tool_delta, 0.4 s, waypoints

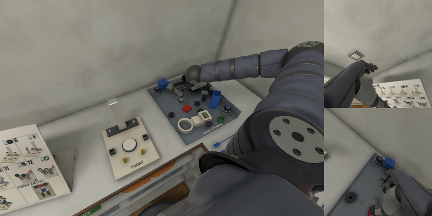R 73 562 526, 6 99 -10, -50 11 86, 17, tips 17 23 107, 17 67 108, 6 44 74, -10 41 66, -21 39 60. L -475 201 177, 0 100 0, 65 0 -76, 96, tips 15 12 123, 21 -106 124, 4 -106 125, -13 -107 122, -28 -104 102. Base. Head -40 50. Camera 644, 0 77 64, 100 0 0

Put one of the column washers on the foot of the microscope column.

R500485503496499482497t500503500i500499500m500500500r500500500l500500499 L500500500 B500500500 E500499
